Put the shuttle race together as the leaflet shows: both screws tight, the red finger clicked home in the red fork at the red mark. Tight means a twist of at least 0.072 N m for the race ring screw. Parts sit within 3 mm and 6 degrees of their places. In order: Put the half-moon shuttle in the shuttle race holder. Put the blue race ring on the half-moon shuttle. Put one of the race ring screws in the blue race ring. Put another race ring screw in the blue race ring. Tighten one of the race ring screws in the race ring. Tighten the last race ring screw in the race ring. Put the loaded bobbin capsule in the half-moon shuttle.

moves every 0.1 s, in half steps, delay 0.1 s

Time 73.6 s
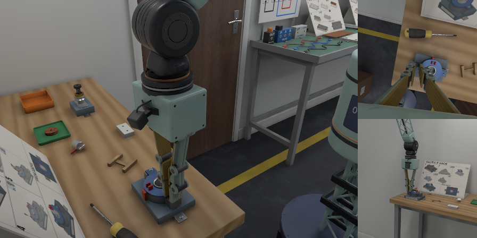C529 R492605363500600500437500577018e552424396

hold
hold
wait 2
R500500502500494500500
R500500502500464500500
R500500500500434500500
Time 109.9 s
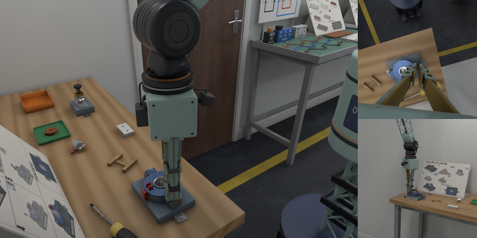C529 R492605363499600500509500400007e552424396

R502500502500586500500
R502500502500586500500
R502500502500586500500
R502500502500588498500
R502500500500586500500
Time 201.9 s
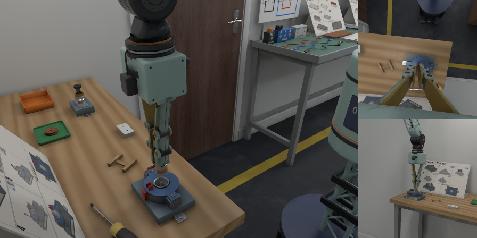C529 R485594376500600502554501416006e553417406

R500514492496498500500
R500510502
hold
hold
hold
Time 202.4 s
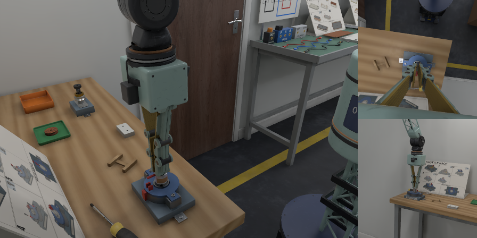C529 R485596374500600500556500417006e552419405

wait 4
R500504500
R500506500
R500510500
R500510500
R500510500
R500510500
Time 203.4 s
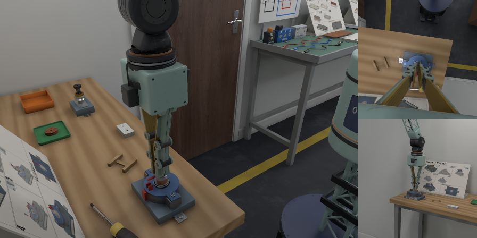C529 R485598374500600500556500417006e551421404

R500510500
R500510500
R500510500
R500510500
R500510500
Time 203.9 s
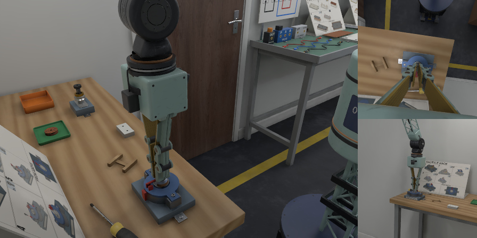C529 R485601374500600500556500417006e550422404

R500508500
R500508500
R500506500
R500500500
hold
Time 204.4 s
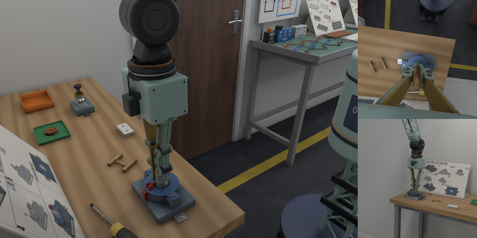C529 R485602374500600500556500417006e549423403

hold
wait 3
R500502500
R500506500
R500510500
R500514500
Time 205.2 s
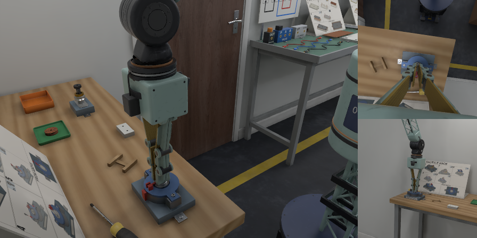C529 R485603374500600500556500417006e549423403

R500518500
hold
R500520500
hold
hold
R500514500
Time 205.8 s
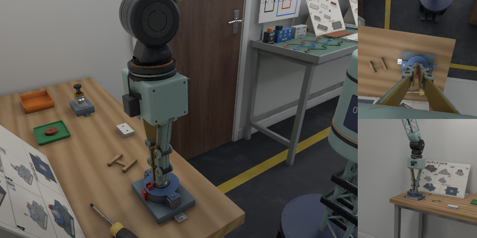C529 R485603374500600500556500417006e549424403

R500512500
R500506500
R500500500
R500496500
R500494500
R500492500
R500494500
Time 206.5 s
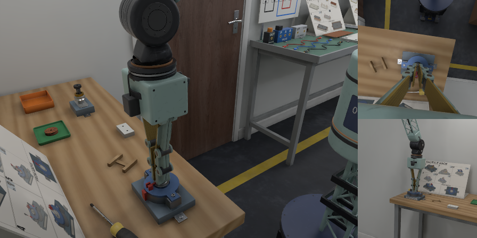C529 R485603374500600500556500417006e549423403

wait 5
R500498500
R500500500500500500513
hold
hold
hold
hold
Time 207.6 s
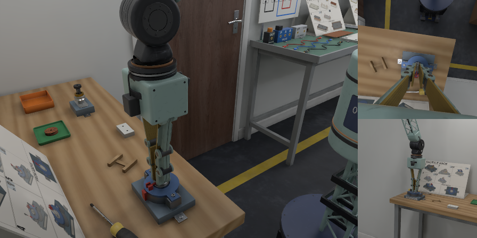C529 R485602374500600500556500417017e549423403

hold
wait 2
R500494500
R500484500
R498466498
R494448496500500500540
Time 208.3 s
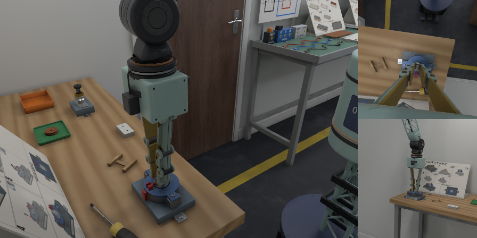C529 R485601374500600500556500417020e550422404

R488426491500500500540
R481412487500500498540
R477408485500500498540
R477418487500500498530
R482438489
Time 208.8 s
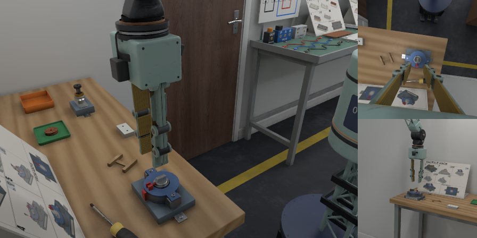C529 R482582372500600499555500417054e557413406

R488460492
R494482496
hold
R500502500
hold
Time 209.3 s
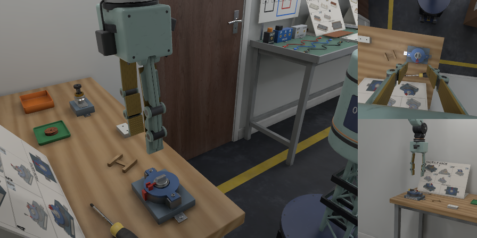C529 R479573370500600499555499417070e559410407

hold
hold
hold
hold
hold
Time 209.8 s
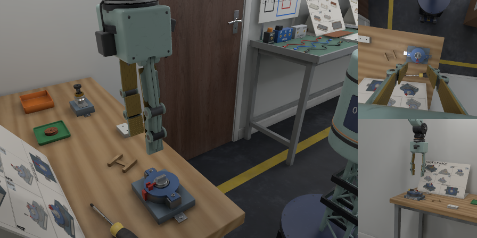C529 R479573370500600499555499417070e559410407

hold
hold
hold
hold
hold
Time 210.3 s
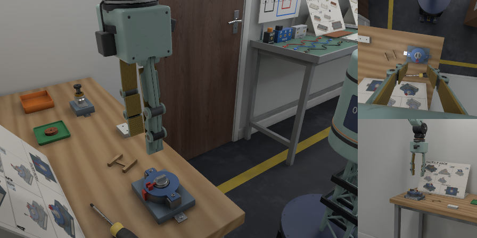C529 R479573370500600499555499417070e559410407

done
